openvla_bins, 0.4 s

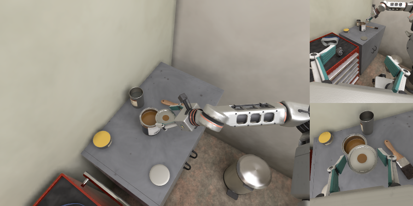R 51 61 835, -54 4 84, 59 -69 42, 98. L 20 653 259, -6 -59 80, 99 8 13, 144. Camera 900, -2 -54 -84

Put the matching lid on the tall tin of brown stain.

112 127 130 128 128 127 158 128 128 128 128 128 128 255
